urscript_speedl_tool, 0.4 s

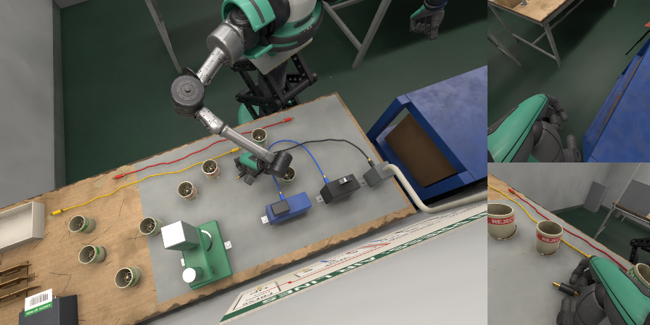R -66 813 296, -26 95 -19, -61 0 79, 14, tips 18 27 106, 17 67 108, 6 44 74, -10 40 66, -22 39 60. L 604 627 718, 26 86 -44, -17 -40 -90, 13, tips 17 -27 106, 17 -67 107, 7 -43 74, -10 -41 66, -22 -39 59. Base. Camera 1609, -7 92 39, 100 8 0

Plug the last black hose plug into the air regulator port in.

speedl(in_tool([-0.003, 0.001, 0.007, 0.00, 0.00, 0.00]), a=5) # right
rq_move(219) # right
set_thumb([0.000, 0.000, 0.000]) # right
set_index([0.000, 0.000, 0.000]) # right
set_middle([0.000, 0.000, 0.000]) # right
set_ring([0.000, 0.000, 0.000]) # right
set_little([0.000, 0.000, 0.000]) # right
speedl(in_tool([0.000, 0.000, 0.000, 0.00, 0.00, 0.00]), a=5) # left
rq_move(219) # left
set_thumb([0.000, 0.000, 0.000]) # left
set_index([0.000, 0.000, 0.000]) # left
set_middle([0.000, 0.000, 0.000]) # left
set_ring([0.000, 0.000, 0.000]) # left
set_little([0.000, 0.000, 0.000]) # left
set_base([0.000, 0.000, 0.000])
